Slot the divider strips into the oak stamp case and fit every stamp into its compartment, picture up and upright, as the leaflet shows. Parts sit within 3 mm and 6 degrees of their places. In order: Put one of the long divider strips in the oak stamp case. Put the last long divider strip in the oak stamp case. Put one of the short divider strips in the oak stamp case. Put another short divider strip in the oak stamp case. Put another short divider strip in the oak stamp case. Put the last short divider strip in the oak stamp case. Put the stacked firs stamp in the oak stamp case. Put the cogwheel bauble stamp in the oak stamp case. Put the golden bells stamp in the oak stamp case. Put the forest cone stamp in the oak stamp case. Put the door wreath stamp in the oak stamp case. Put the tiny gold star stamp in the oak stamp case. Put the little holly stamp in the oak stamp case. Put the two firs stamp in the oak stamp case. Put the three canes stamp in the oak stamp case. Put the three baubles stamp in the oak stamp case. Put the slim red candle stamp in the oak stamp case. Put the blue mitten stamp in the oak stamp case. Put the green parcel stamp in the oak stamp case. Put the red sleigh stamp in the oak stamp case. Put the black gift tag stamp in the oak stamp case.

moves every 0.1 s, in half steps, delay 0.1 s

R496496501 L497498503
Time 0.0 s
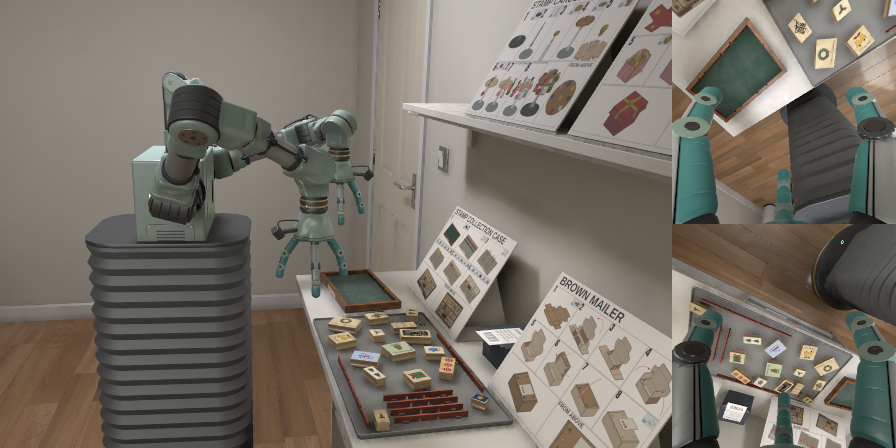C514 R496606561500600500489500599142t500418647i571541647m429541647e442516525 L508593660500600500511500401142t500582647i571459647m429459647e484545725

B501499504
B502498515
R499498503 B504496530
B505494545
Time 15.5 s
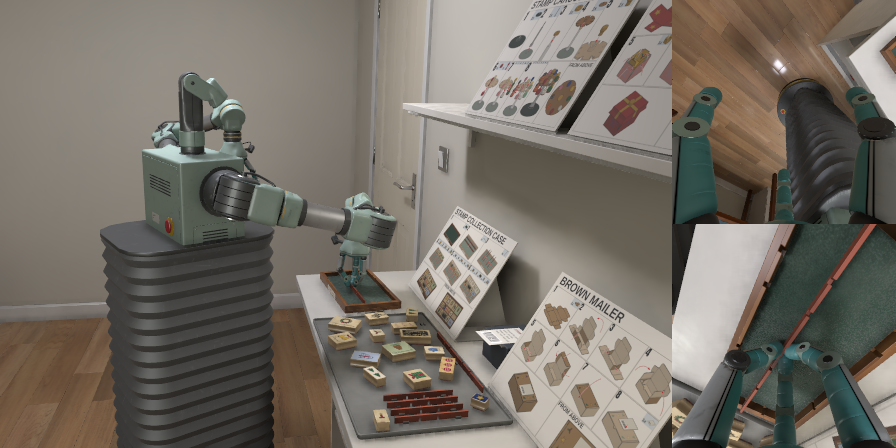C514 R520656694492600496596509526002t500490648i506506646m494506647e532595627 L421593750500600499600500492142t500582647i571459647m429459647e359557776

R499510498
R499510496e495514504
R499510496e495514504
R499508496e495512504
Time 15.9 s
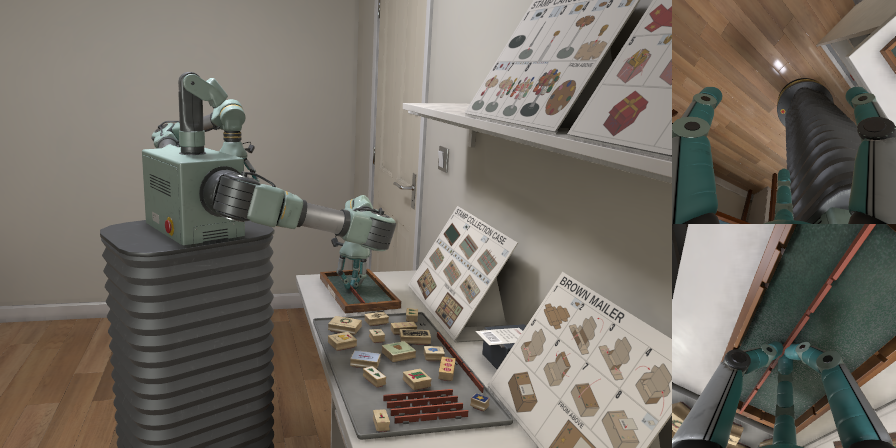C514 R520658694492600495596509526002t500490648i506506646m494506647e532596627 L421593750500600499600500492142t500582647i571459647m429459647e360557776

Re497508503
hold
hold
R499498498
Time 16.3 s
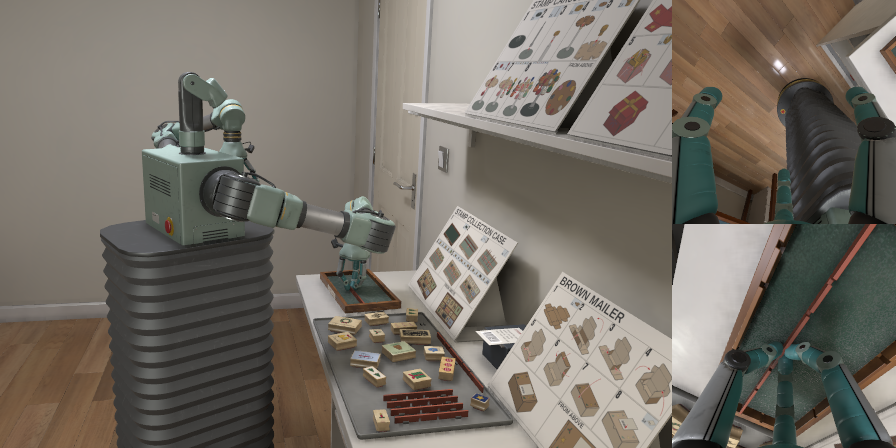C514 R520659694492600496596509526002t500490648i506506646m494506647e532598627 L420593750500600499600500492142t500582647i571459647m429459647e360557776

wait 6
Rt500507496i494495496m506495496
R499500498t500502497i499498498m501498498
Rt500497499i505501500m495501500
R499498498t500496499i506502500m494501500
R499494496t500496500i507501501m494501501
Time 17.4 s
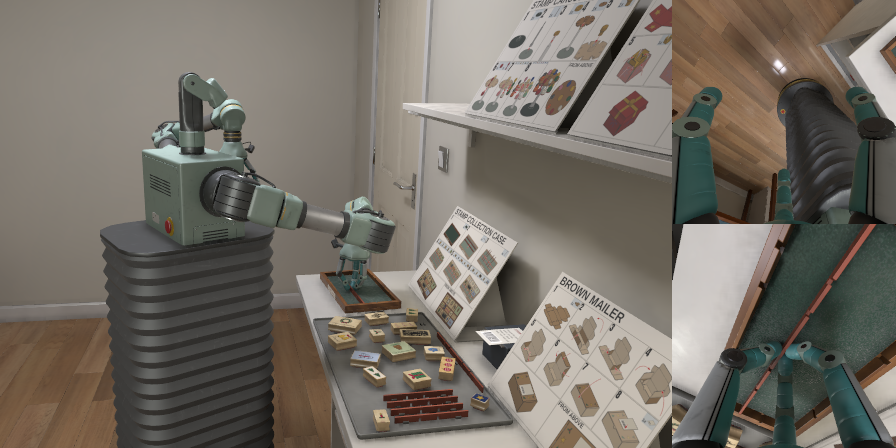C514 R520659695492600496596509526006t500488647i508506646m492506646e532598627 L421593750500600499600500492142t500582647i571459647m429459647e360557776

R499490496i505501501m495501501
R499484496t500499500
R499478498i500500501m499500500
Rt500501500i499500500m501500500
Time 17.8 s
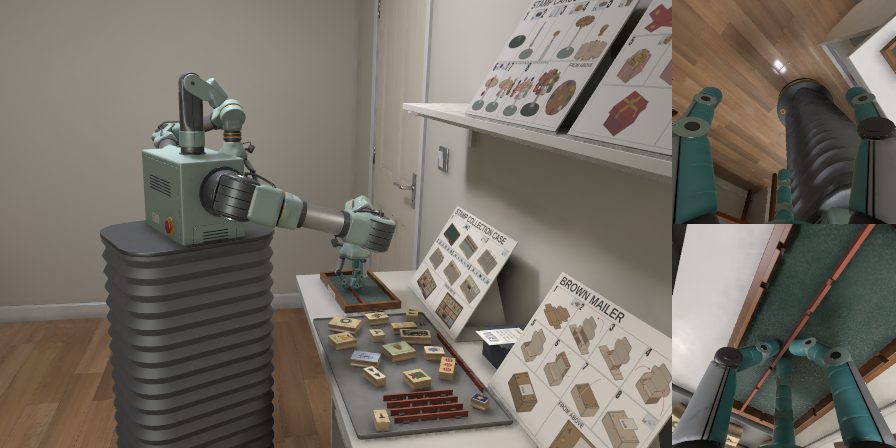C514 R520658694492600495596509526015t500485647i514508647m486508647e532597627 L421593750500600499600500492142t500582647i571459647m429459647e360557776

R499488498
hold
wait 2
R499502498
R499504498
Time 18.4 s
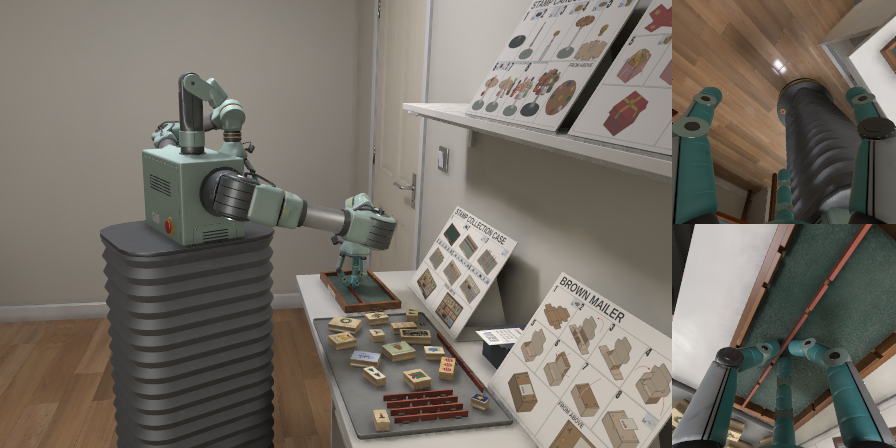C514 R520656695492600496596509526013t500486647i513508647m487508647e532596627 L421593750500600499600500492142t500582647i571459647m429459647e360557776

R499506498
R499506498
R499506498
hold
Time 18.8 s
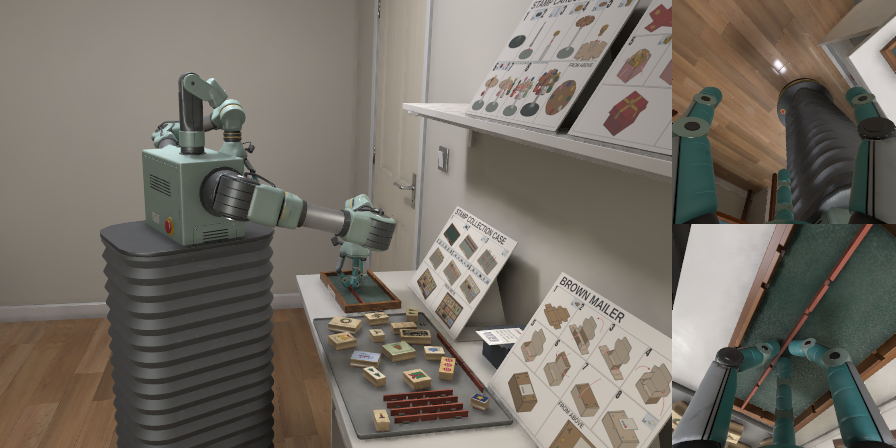C514 R520657695492600496596509526013t500486647i513508647m487508647e532596627 L421593750500600499600500492142t500582647i571459647m429459647e360557776

hold
hold
hold
Rt500505500i495497500m505497500
hold
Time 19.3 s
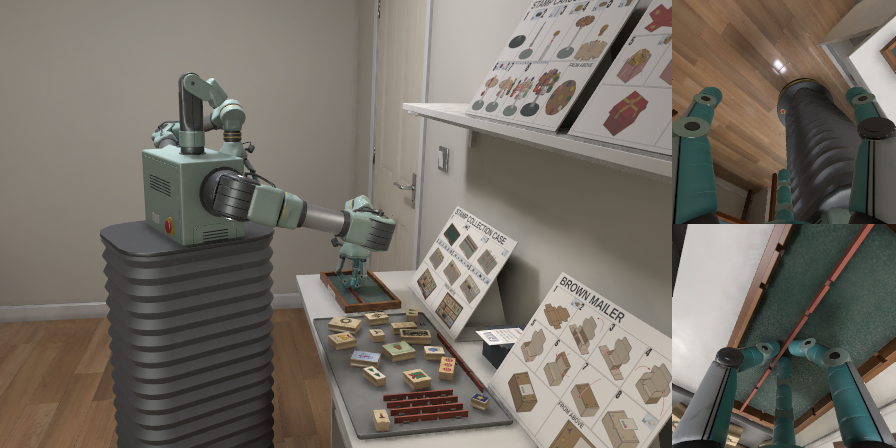C514 R520658695492600496596509526013t500486647i513507647m487507647e532597627 L421593750500600499600500492142t500582647i571459647m429459647e360557776

Rt500505500i495497500m505497500
Rt500500499i494496499m506496499
Rt500500499i494496499m506496499
Rt500505498i495496497m505496497
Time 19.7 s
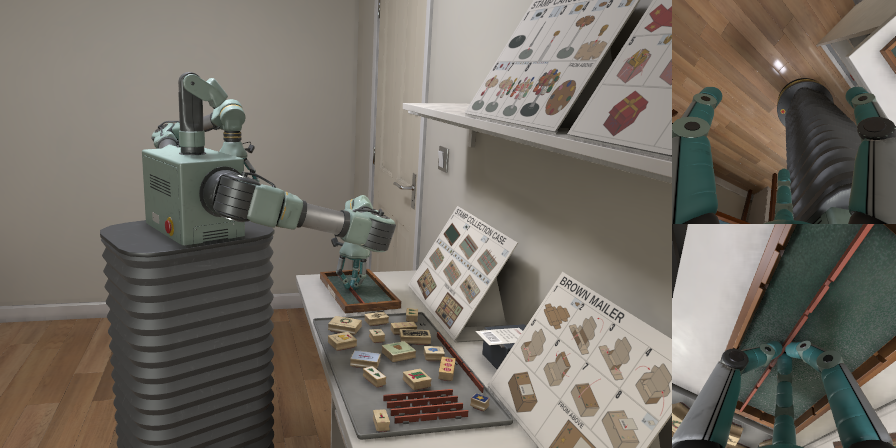C514 R520658695492600496596509526005t500488647i508506648m492506648e532597627 L421593750500600499600500492142t500582647i571459647m429459647e360557776

Rt500509497i492494494m508494494
Rt500509496m508494493
Rm508494494
hold
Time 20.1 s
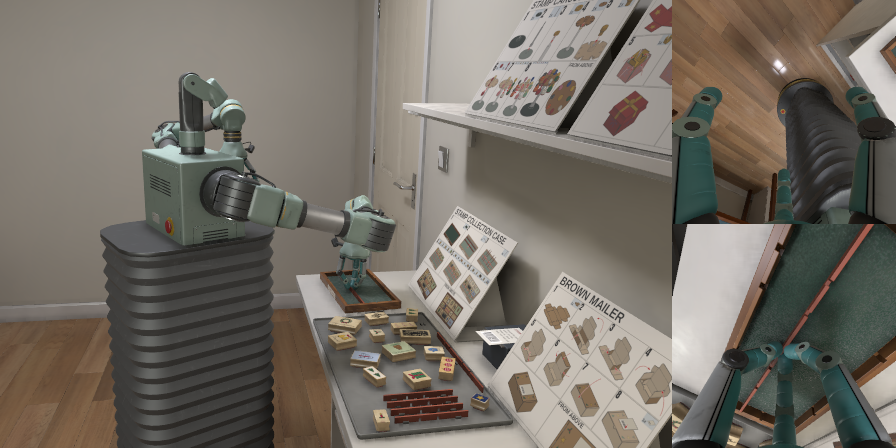C514 R520658695492600496596509526002t500490647i506505647m494505647e532597627 L421593750500600499600500492142t500582647i571459647m429459647e360557776

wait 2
R501498497
R503500497500502500500
R503502497
R503504495
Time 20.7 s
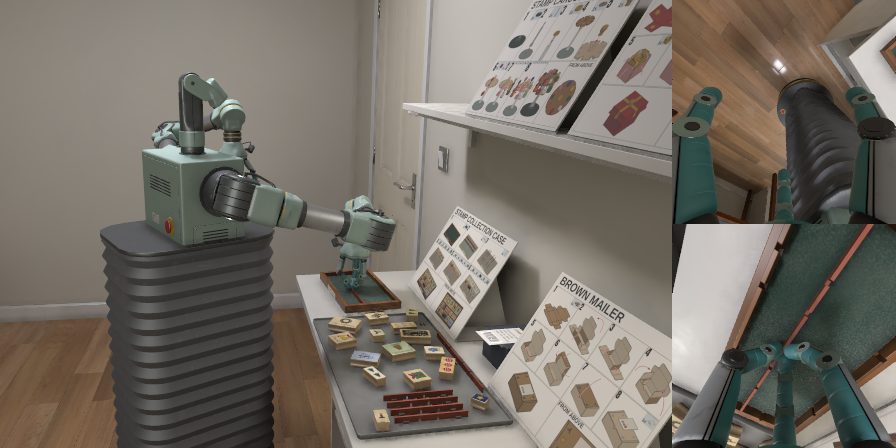C514 R520658695492600495596509526002t500490647i506505647m494505646e532597627 L420593750500600499600500492142t500582647i571459647m429459647e360557776

R500504494
R497504492
R496502493
R494502496
R495502497
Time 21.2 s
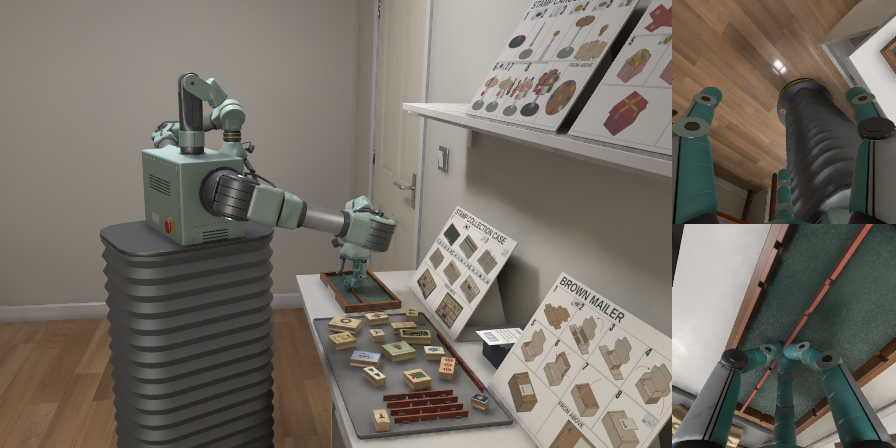C514 R520659695492600496596509526002t500489647i506505646m494505646e532597627 L420593750500600499600500492142t500582647i571459647m429459647e360557776

R496500501
hold
R501502502
R502502499
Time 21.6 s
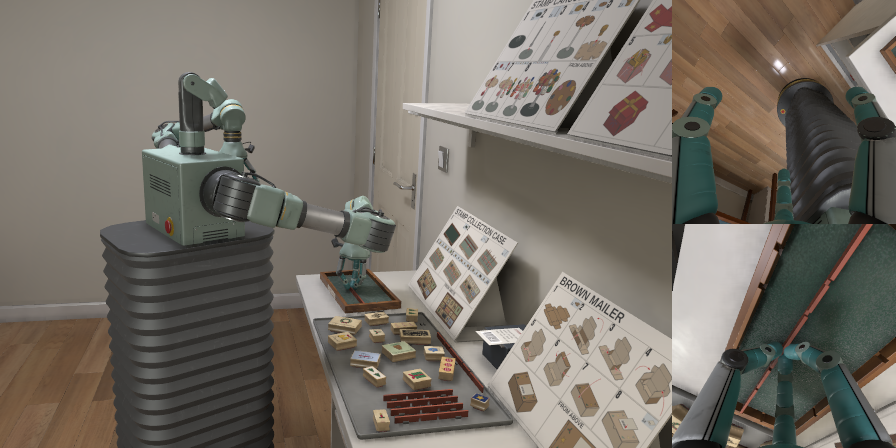C514 R520659695492600496596509526002t500490647i506505646m494505646e532597627 L421592750500600499600500492142t500582647i571459647m429459647e360557776

R503502497
R503500495
R500500494
hold
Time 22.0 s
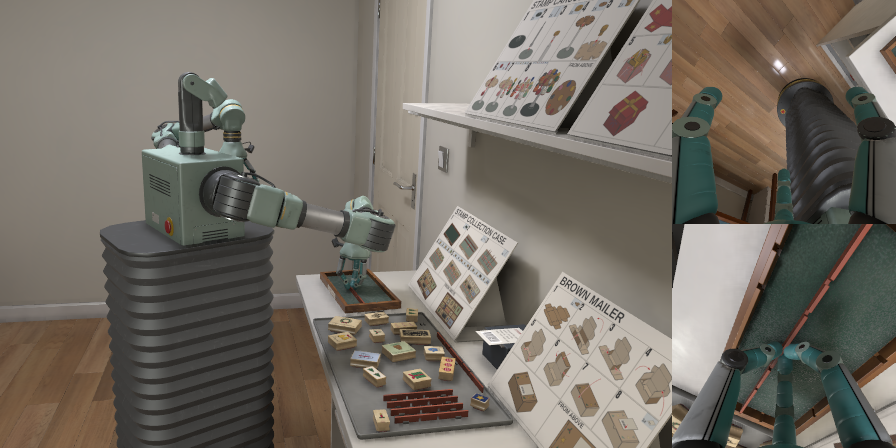C514 R520659695492600496596509526002t500489647i506505646m494505646e532597627 L420593750500600499600500492142t500582647i571459647m429459647e360557776

R498502494
hold
hold
R499502496t500504498i496497498m504497498
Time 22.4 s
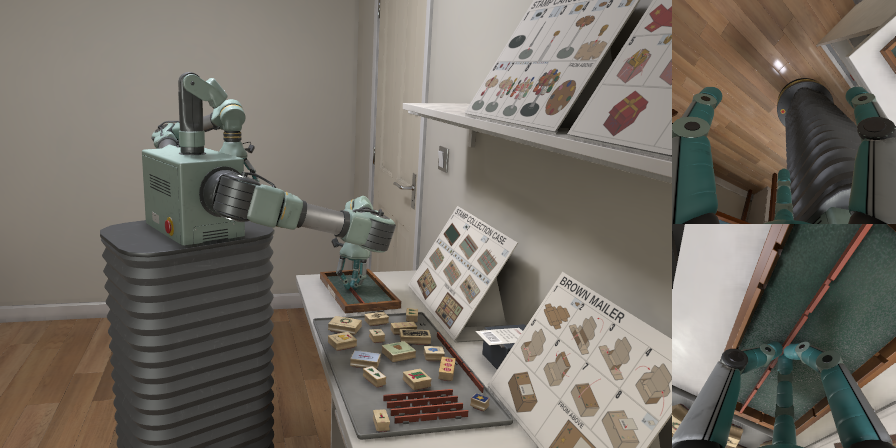C514 R520659695492600496596509526002t500489647i506505646m494505646e532597627 L421593750500600499600500493142t500582647i571459647m429459647e360557776

Rt500499500i499500500m500499500
Rt500498500i501501500m499501500
R499500496t500498500i503501500m498501500
R499496496t500497500i504502500m497502500
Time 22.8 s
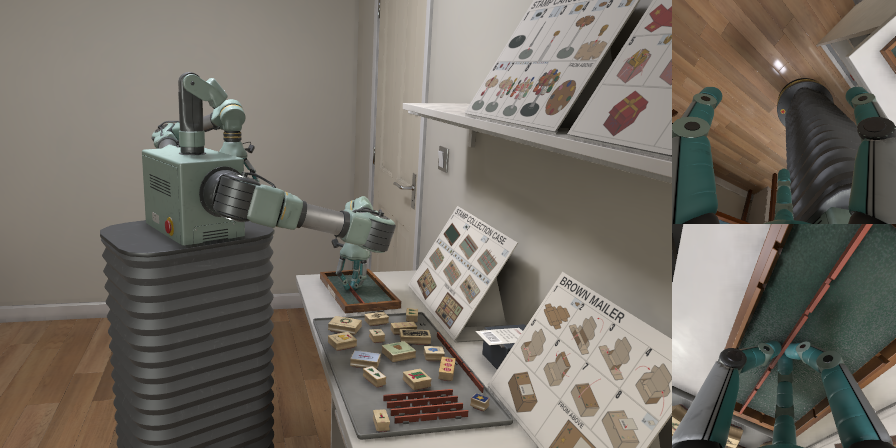C514 R520659695492600495596509526005t500487647i507506647m493506647e532597627 L421593750500600499600500492142t500582647i571459647m429459647e360557776

R499490496m497501500
R499484498t500499500i502501500
R499478498
Ri502500500m498500500
